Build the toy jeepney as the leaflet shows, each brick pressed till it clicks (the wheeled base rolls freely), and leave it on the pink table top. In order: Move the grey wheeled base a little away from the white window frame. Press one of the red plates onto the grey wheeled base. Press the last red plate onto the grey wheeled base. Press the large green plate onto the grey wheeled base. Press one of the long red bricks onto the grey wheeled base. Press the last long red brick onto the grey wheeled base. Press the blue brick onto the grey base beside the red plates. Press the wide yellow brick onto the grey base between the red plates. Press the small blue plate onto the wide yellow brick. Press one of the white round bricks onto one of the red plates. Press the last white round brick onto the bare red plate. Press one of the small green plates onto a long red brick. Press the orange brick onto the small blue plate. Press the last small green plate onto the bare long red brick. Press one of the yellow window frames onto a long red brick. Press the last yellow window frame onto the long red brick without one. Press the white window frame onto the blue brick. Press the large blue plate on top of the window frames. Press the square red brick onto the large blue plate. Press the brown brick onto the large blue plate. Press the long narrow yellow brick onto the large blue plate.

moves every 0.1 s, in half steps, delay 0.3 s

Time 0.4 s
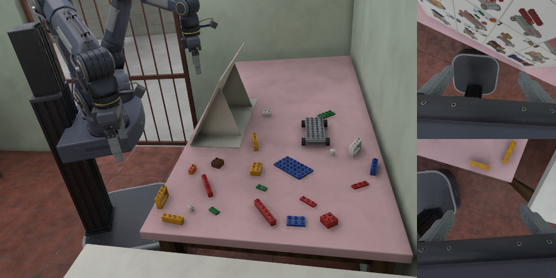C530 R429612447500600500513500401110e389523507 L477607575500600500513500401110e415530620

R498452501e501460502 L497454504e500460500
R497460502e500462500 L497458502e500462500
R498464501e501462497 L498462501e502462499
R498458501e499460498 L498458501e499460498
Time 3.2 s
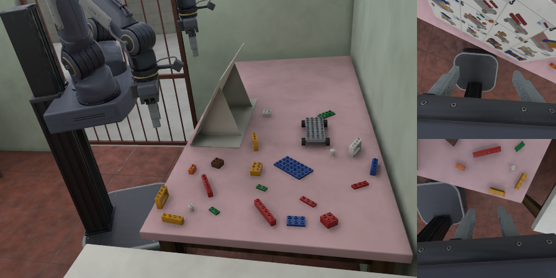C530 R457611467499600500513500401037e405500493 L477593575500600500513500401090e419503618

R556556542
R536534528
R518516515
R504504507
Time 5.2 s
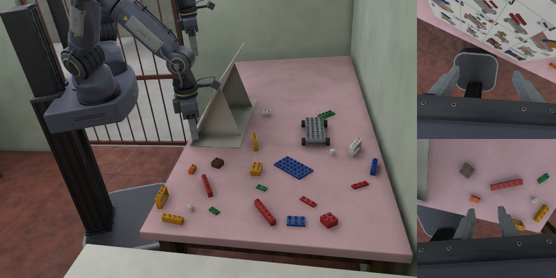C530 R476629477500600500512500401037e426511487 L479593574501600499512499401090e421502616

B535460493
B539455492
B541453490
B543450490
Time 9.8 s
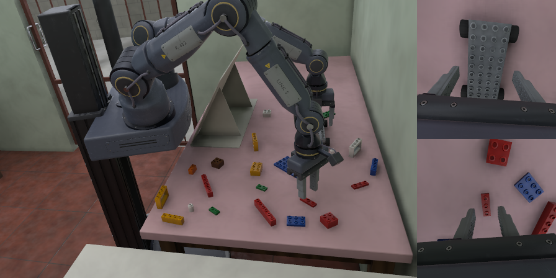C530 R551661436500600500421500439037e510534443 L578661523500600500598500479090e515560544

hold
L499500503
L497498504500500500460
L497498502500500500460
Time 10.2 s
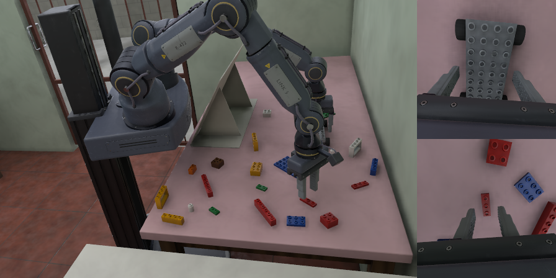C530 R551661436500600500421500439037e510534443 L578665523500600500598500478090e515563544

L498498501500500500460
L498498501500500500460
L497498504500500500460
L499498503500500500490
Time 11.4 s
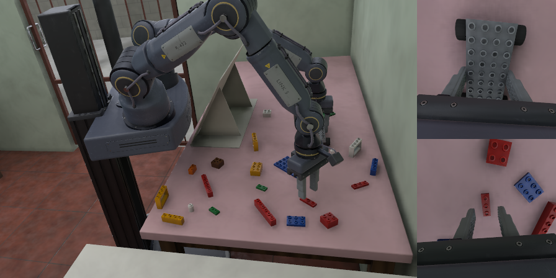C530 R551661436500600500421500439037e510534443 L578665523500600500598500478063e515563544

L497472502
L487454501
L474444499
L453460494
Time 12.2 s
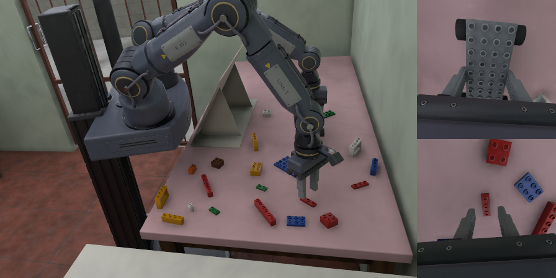C530 R551661436500600500421500439037e510534443 L566655522501600500597499478063e511546542

L477524499
L491522500
L496518500
L498512501
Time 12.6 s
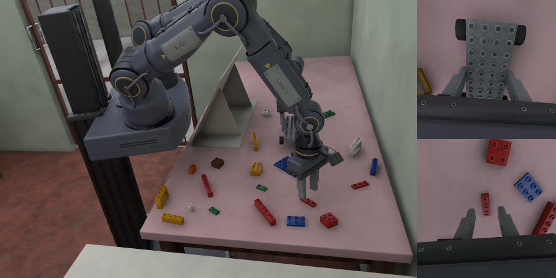C530 R551661436500600500421500439037e510534443 L558661521500600500597500477063e508544539

L498508501
L498506501
hold
hold
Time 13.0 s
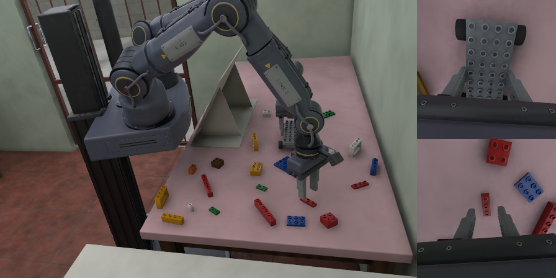C530 R551661436500600500421500439037e510534443 L558664521500600500597500477063e509546538

hold
R498504501
R499512503
R499524503500502500500
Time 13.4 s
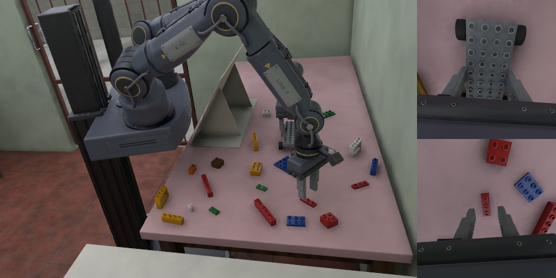C530 R551661436500600500421500439037e510534443 L558665521500600500597500477063e509547538

R498532501
R498528501
R498516501
R498506501
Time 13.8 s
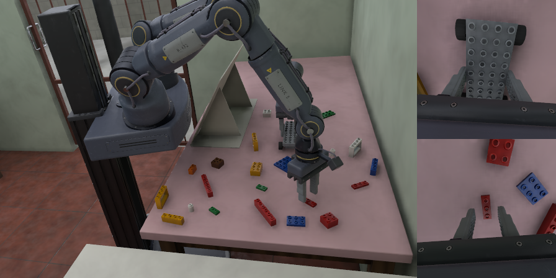C530 R551667436500600500420500440037e513539443 L558665521500600500597500477063e509547538

hold
hold
R499498503500500500463 L498498501500500500510
L498498501500500500509
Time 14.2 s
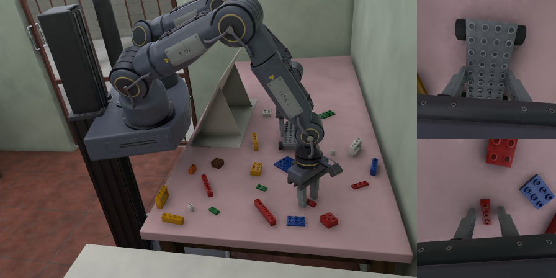C530 R551668436500600500420500440037e513541443 L558665521500600500597500477063e509547538

hold
hold
hold
hold
hold
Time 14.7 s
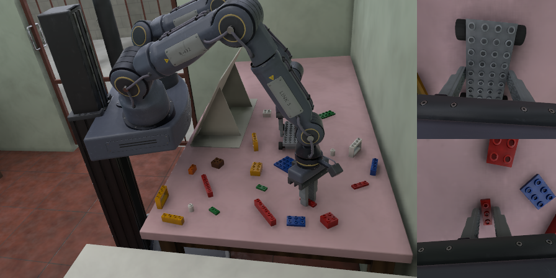C530 R551668436500600500420500440015e513541443 L558665521500600500597500477071e509547538

hold
R497482502 L498484501
R497466506 L500468504
R500452528500506500500 L504460519500504500500
R502448552500514500500 L508460539500508500500
R503452583500520500500 L519466570500514500500
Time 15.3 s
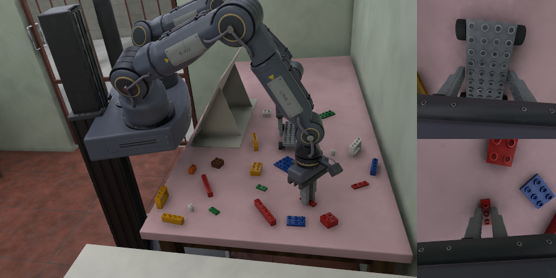C530 R551666436500600500420500440015e512538443 L558662521500600500597500477072e508544539

R503464606500526500500 L527472597500522500482
R505478619500530500500 L531480613500524500500
R505488623500530500500 L533484619500524500500
R503494620500530500500 L533488617500526500500
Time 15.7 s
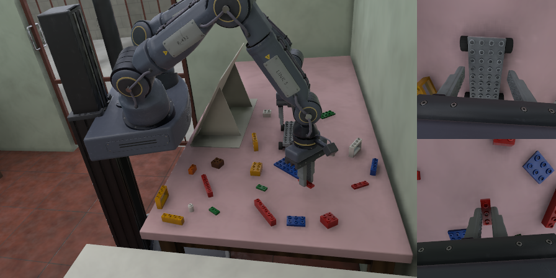C530 R552655453500600500412500452015e512529456 L562654535500600500594500467072e510538549

R503496620500530500500e505502587 L533488617500526500500
R505496623500530500500 L532488618500524500500
R504496622502530499500 L532488615500524500500
R503496620502530499500 L532490615500524500500
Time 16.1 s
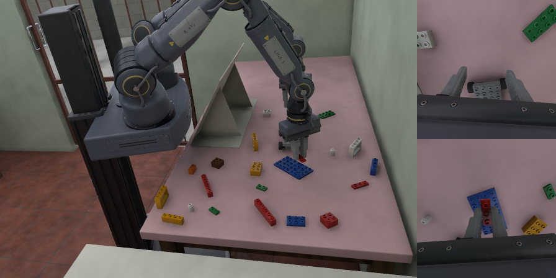C530 R553654480500600500403500474015e513527477 L570651561500600500586500449054e514537568

R505498619500530500500 L531490613502524499500
R504500622500530500500 L530490607501524497500
R504500622502530499500 L526490595500520500500
R503504608502528499500 L518492565500514500500
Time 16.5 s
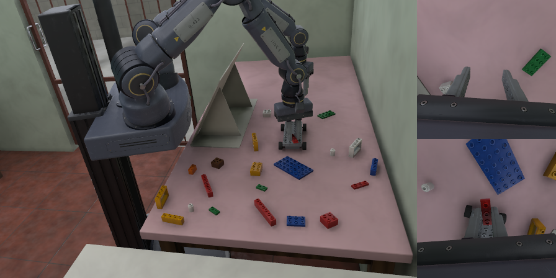C530 R554653507500600500400500497015e511529497 L577649586500600500575500434054e516541584

R505510594500524500500 L511496540502510499500
R502514565500518500500 L503498517
R499514535502510499500 L499498503
R499508514
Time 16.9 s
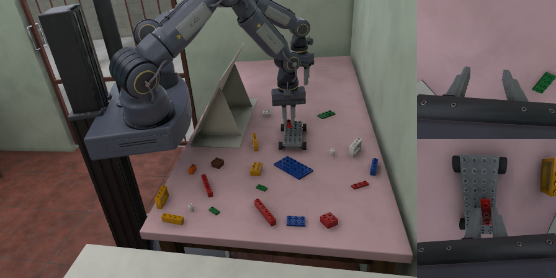C530 R555654529500600500401500517015e507536515 L582648602500600500567500426054e516547593

hold
hold
hold
hold
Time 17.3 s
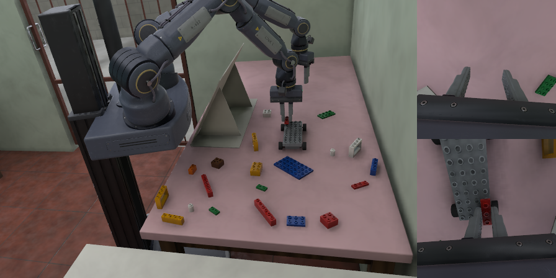C530 R555657536500600500403500523015e507539518 L582648603500600500566500425054e516547593

hold
R499498494 L497496495
L499496494
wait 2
L497498499
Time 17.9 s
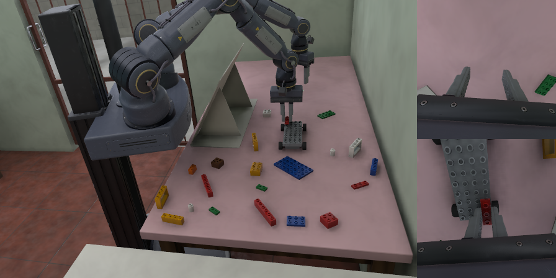C530 R556657536500600500403500523015e507539518 L582648602500600500566500425054e516547593

hold
R497500499
R498502501498500501500
R498506501
R497508499
R496508497
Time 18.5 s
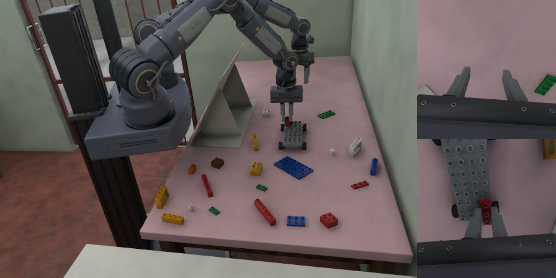C530 R556657536500600500403500523015e507539518 L582648602500600500566500425054e516547593

R496506497
R497504499
R497502499
R497500499
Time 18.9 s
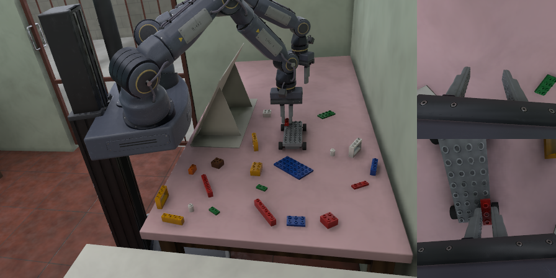C530 R555659536499600499403500523015e507541519 L582648602500600500566500425054e516547593

R497502499
R497506499
R496510497
R496510497
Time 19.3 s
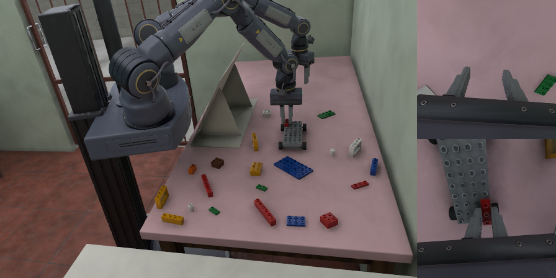C530 R555660536500600500403500523015e507541519 L582648602500600500566500425054e516547593

hold
hold
hold
hold
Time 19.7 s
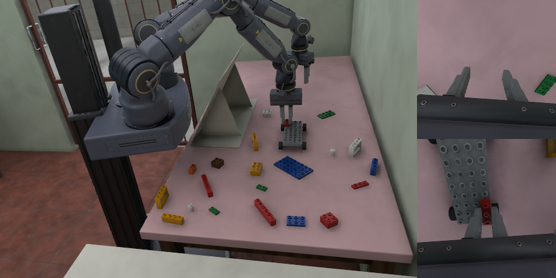C530 R555660536500600500403500523015e507541519 L582648602500600500566500425054e516547593

R496504497
R497498499500500500510
R497498499500500500508
hold
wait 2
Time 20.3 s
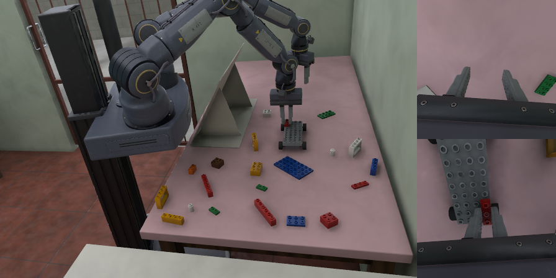C530 R555660537500600500403500523015e507541519 L582648603500600500566500425054e516547593

R499498498
R499496498
R499488498
R499482498
R499484498
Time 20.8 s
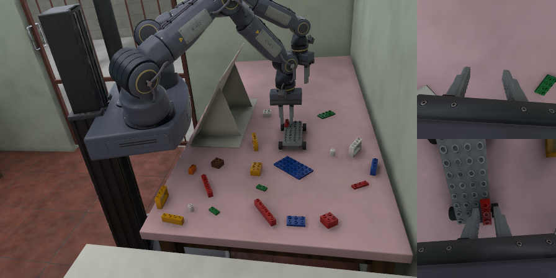C530 R555660537500600500403500523023e507541519 L582648602500600500566500425054e516547593

R498488497
hold
hold
R497500499500500500477
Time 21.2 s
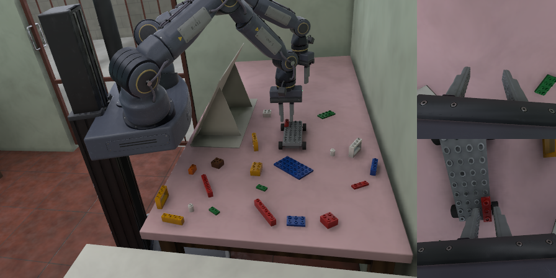C530 R555657536500600500403500523023e506539519 L582648602500600500566500425054e516547593

hold
hold
hold
R499498498
hold
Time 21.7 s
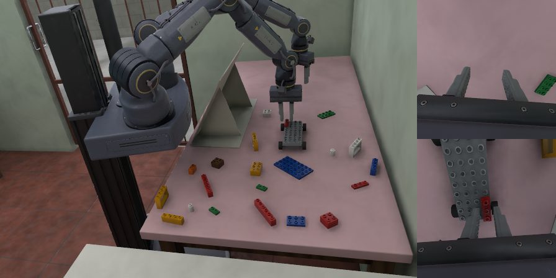C530 R555657536500600499403500523013e506539519 L582648602500600500566500425054e516547593

hold
R499502498
R497506499
R497510499
R499510498
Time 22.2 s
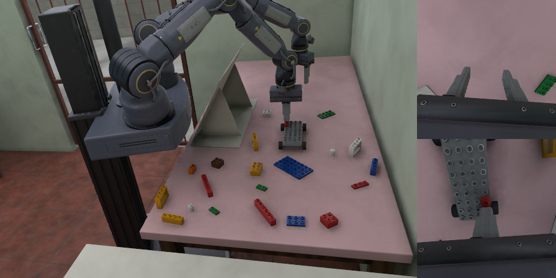C530 R555657536500600499403500523000e506539519 L582648602500600500566500425054e516547593

R498510497
R498514497
hold
hold
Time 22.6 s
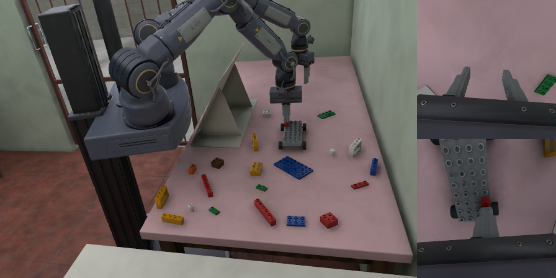C530 R555658537500600500403500523000e507540519 L582648603500600500566500425054e516547593

hold
R499492494500498500500
R502474487500492500500
R514468460500474500500
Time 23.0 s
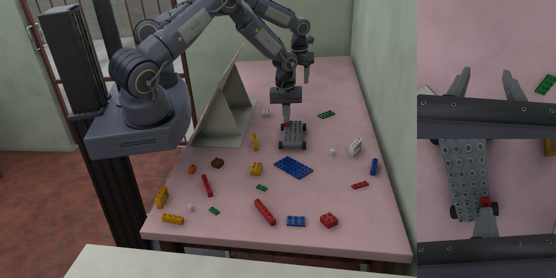C530 R555658537500600500403500523000e507540519 L582648602500600500566500425054e516547593

R524476429500454500538
R535488400500436500500
R543496384500424500500e546500394
R543502381500420500500e541508390
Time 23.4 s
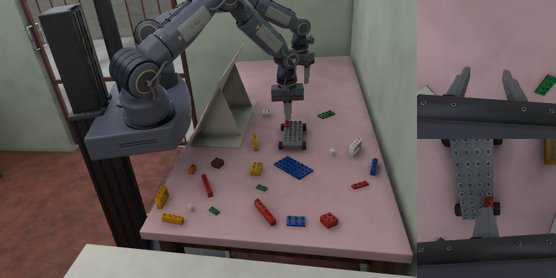C530 R558654529500600500400500504000e509536512 L582648603500600500566500425054e516547593

R545504376500418500500
R543504381500420500500
R546506378500418500500
R543506381500420500500
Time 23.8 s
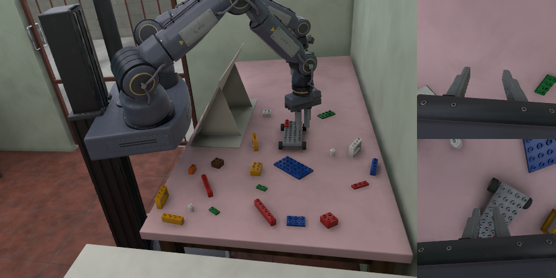C530 R568654503500600500415500447038e518537489 L582648602500600500566500425054e516547593

R544506379500420500500
R544506383500422500500
R543508384500422500500
R539512391499426498500
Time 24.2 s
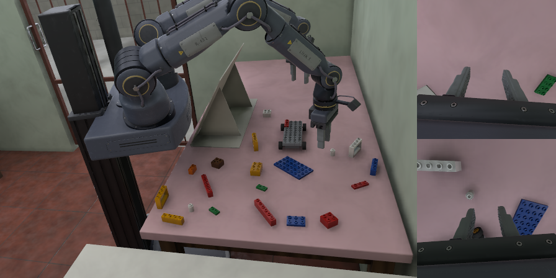C530 R579655476500600500462500408038e521544467 L582648602500600500566500425054e516547593

R535518402499434498500
R524520432500452500500
R512518464500474500500
R504510486499488498500
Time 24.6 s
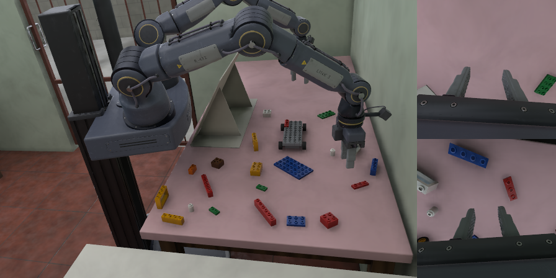C530 R587658455500600500510500401038e522557452 L582648602500600500566500425054e516547593

hold
hold
hold
hold
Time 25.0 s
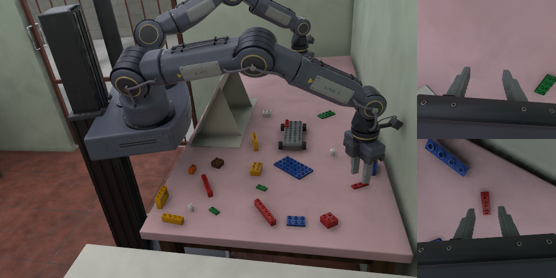C530 R590661447500600500528500404038e522562450 L582648602500600500566500425054e516547593

hold
R497498504
hold
hold
R498498501
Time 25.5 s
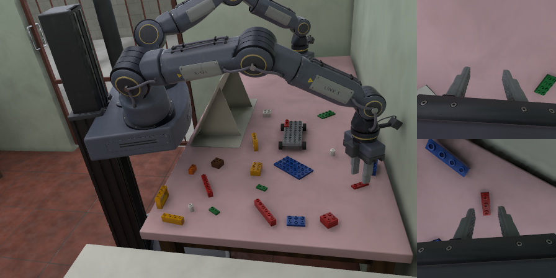C530 R590661447500600500528500404038e522562450 L582648602500600500566500425054e516547593

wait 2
R498504501
R500512500
R500522500
R501528502
R500526500
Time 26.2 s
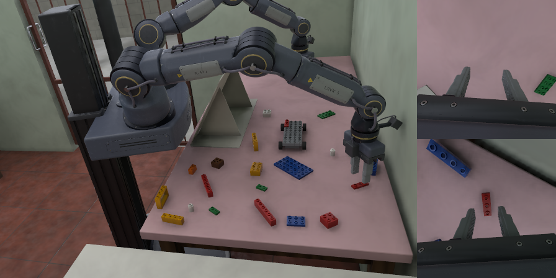C530 R590662448500600500528500404038e523563450 L582648602500600500566500425054e516547593

R498516501
R497506499
R497500499
hold
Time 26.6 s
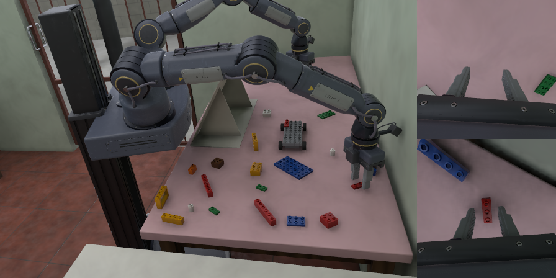C530 R591668448500600500528500404038e523569451 L582648602500600500566500425054e516547593

R498498501500500500462
hold
hold
hold
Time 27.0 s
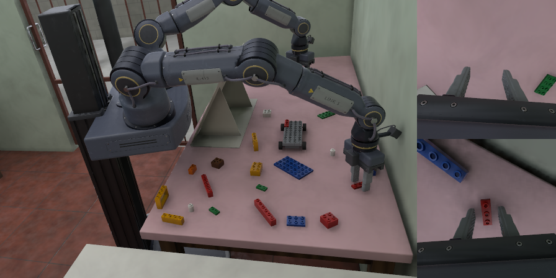C530 R591668448500600500528500404038e523569451 L582648602500600500566500425054e516547593

hold
hold
hold
hold
